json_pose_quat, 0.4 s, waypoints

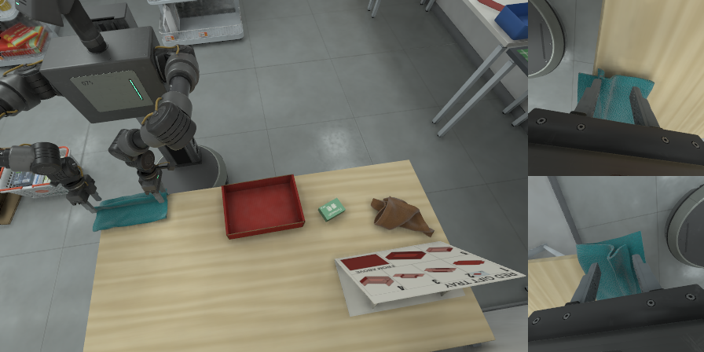R 438 -194 55, 26 0 -97, -97 1 -26, 50. L 441 71 53, 26 0 -96, 96 -1 26, 45. Base. Camera 904 444 995, -45 5 -89, 16 99 -2
{"right": {"position": [0.438, -0.194, 0.055], "rotation": [0.092, -0.697, 0.705, -0.094], "gripper": 0.050}, "left": {"position": [0.441, 0.071, 0.053], "rotation": [0.094, 0.703, 0.699, 0.094], "gripper": 0.045}, "base": [0.000, 0.000, 0.000]}

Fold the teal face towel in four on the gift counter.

{"right": {"position": [0.445, -0.194, 0.138], "rotation": [0.064, -0.701, 0.707, -0.066], "gripper": 0.060}, "left": {"position": [0.447, 0.072, 0.137], "rotation": [0.063, 0.705, 0.703, 0.063], "gripper": 0.060}}
